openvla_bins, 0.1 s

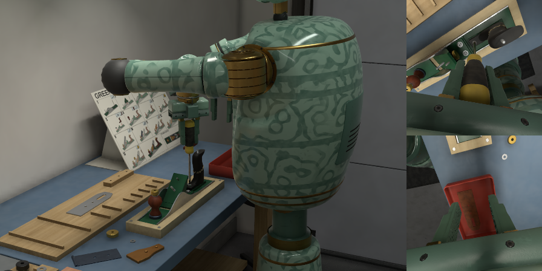R 60 -59 1951, -2 96 29, -89 -14 43, 42. L -42 12 1786, 1 95 30, 94 -11 32, 29. Base. Camera 1616, 0 -95 -30

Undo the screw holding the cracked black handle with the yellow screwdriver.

128 128 128 128 128 128 98 128 128 128 128 87 115 44 128 128 128
